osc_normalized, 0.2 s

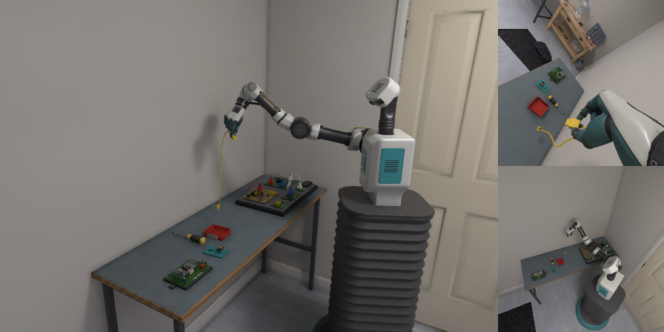R 674 -200 478, 23 -9 -97, 35 94 -1, 6, tips 17 32 125, 16 61 126, 7 45 62, -10 43 55, -22 42 51. Base. Camera 471 1539 888, 7 -95 -31, -100 -7 1

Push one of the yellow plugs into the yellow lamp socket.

[-0.001, -0.002, -0.001, 0.000, 0.000, 0.000, 1.00, 0.000, 0.000, 0.000, 0.000, 0.000, 0.000, 0.000, 0.000, 0.000, 0.000, 0.000, 0.000, 0.000, 0.000, 0.000, -0.075, -0.087, -0.013]
